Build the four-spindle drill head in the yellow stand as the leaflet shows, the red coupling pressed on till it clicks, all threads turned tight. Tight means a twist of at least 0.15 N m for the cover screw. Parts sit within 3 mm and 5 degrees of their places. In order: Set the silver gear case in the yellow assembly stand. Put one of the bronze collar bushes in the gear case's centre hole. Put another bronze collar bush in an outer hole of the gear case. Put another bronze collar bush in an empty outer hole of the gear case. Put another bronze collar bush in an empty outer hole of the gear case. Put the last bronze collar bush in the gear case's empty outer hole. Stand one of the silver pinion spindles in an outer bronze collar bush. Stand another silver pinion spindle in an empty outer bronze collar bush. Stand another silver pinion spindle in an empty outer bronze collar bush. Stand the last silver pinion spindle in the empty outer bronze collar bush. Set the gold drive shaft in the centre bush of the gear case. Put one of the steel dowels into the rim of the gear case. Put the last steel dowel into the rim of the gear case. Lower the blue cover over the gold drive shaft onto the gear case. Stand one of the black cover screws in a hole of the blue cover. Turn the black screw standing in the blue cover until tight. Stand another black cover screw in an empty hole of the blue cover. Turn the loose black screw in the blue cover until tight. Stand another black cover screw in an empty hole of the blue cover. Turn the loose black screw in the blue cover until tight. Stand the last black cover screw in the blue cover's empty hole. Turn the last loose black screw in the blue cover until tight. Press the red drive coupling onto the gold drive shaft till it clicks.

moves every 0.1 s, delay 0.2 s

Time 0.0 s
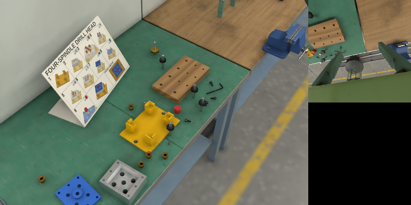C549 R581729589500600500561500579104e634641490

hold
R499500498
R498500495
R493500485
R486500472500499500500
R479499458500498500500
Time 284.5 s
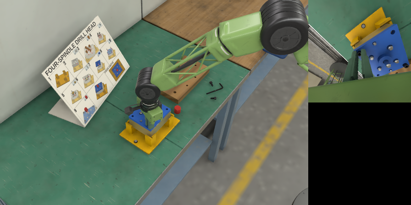C549 R495775456500600500461500592010e586642445

R500500500500539500500
R500500500500539500500
R500500500500540500500
R500500500500531500500
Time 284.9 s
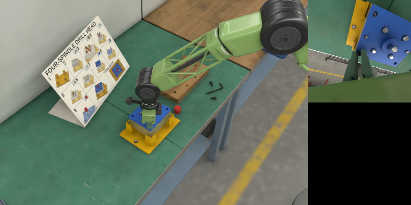C549 R495775456500600500521500598010e586642445

R500500500500514500500
R500500500500504500500
hold
hold
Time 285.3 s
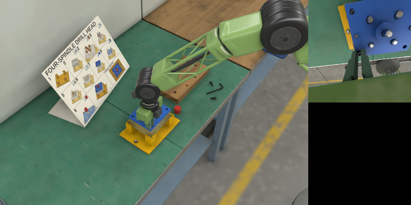C549 R495775456500600500553500585010e586642445

R500500500500512500500
R500500500500524500500
R500500500500528500500
R500500499500526500500
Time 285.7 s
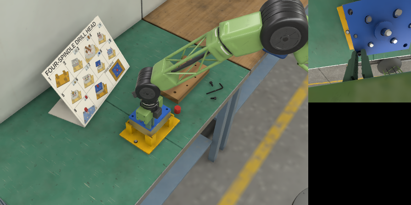C549 R495775456500600500563500578010e586642445

R500500500500517500500
hold
hold
R500500500500501500510
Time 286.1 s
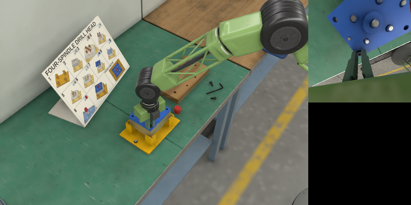C549 R495775456500600500583500556011e586642445

hold
hold
hold
hold
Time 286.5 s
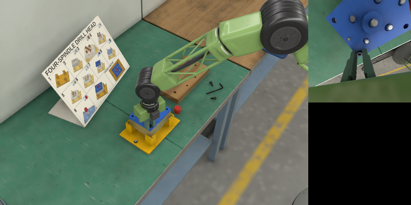C549 R495775456500600500583500555021e586642445

R500496500
R500491500
R500489500
R500491500
R500495500
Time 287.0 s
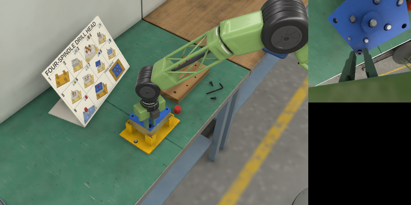C549 R495772456500600500584500555021e588641445

hold
hold
R502496501500499500500
R506492504500498500500
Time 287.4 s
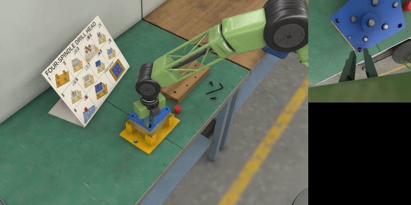C549 R495771456500600500584500555021e588640445

R515493512500495500500
R525497519500492500500
R535499527500489500500
R542499532500486500500
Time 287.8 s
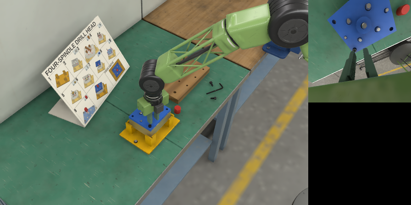C549 R501768461500600500579500561021e592635448

R546499535500485500500
R547500536500485500500
R547500536500485499500
R547500536500485499500
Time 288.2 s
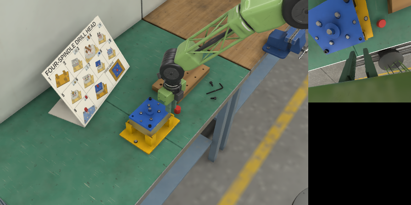C549 R521768477499600500564501577021e603625457

R547500535500484500500
R547499536501484500500
R547501536501485499500
R547504535500485499500
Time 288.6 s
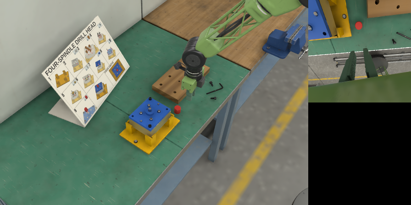C549 R542768493499600500543500590021e614618467

R546513535500485499500
R544523534500486500500
R538534529500488500500
R531540523500490499500
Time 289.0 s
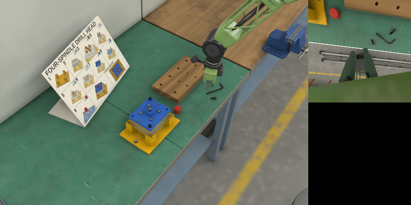C549 R562774508500600500522500598021e621616479

R519539514501494499500
R509531507501497500500
R503519502
R500510501
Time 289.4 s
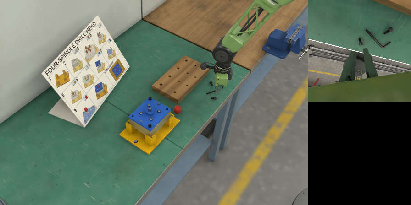C549 R571789515500600500512500599021e618622488

R500504500
hold
hold
hold
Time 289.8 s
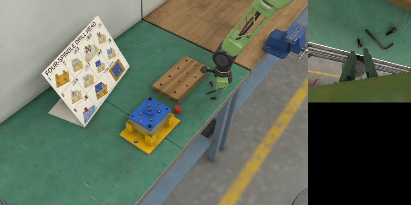C549 R571793516500600500511500599021e616626490

hold
R500501500500501500500
R501504501500502500500
R501511501
R500516501
R500518500
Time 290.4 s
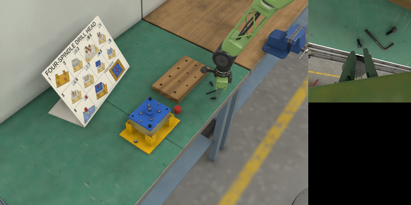C549 R571793516500600500513500599021e615626490

R500517500
R500512500
R500506500
R500502499
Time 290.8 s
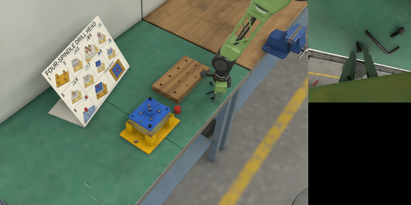C549 R571802516500600500513500599021e611632493

hold
R500501500500500500479
hold
hold
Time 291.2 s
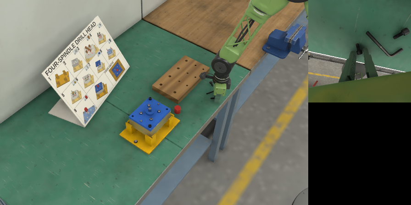C549 R571803516500600500513500599021e610633493

R500500500
hold
hold
hold
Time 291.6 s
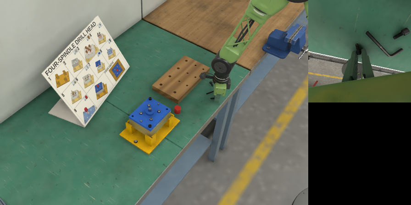C549 R571803516500600500513500599012e610633493

hold
R498496499498501500500
R495490496496503499500
R489478491492508498500
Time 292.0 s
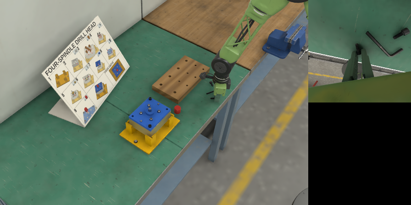C549 R571802516500600499514501599012e611633493

R480465484487513497500
R473456478481517496500
R467452474478521493500
R463453473476522490500
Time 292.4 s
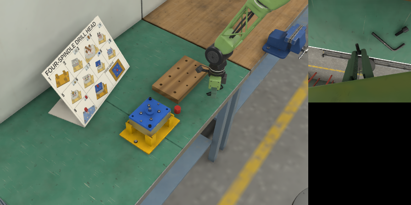C549 R563788509503598481532518593012e614628491

R462456472474522488500
R462468472474522486500
R462480472474521484500
R461489472475519482500
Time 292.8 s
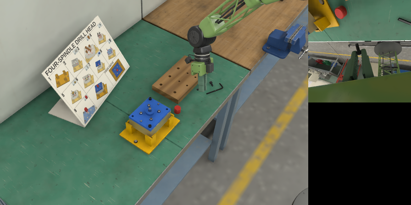C549 R547770497508584446565537566012e611632492

R462493473475517480500
R462495473475516478500
R462495475475514477500
R463494476476511477500
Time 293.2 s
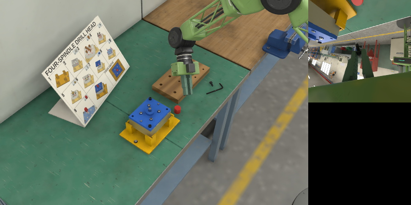C549 R530765485511556418589531533012e597650497

R465494478478509477500
R472496483482506481500
R481499488487504486500
R490503493492502492500
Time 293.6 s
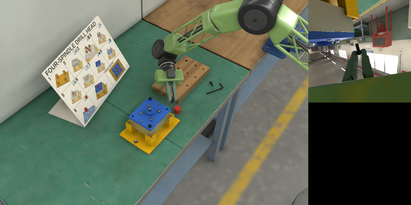C549 R516762475512524404599507514012e585670498

R496507497496501497500
R498506499499501499500
hold
R501500500
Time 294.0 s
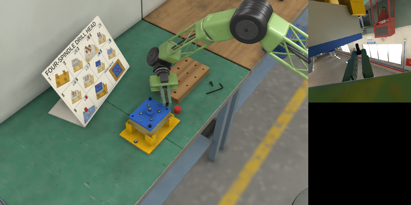C549 R513764473512516402599500512012e582676498

hold
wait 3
R500501500
R500501500501500500500
R501501501
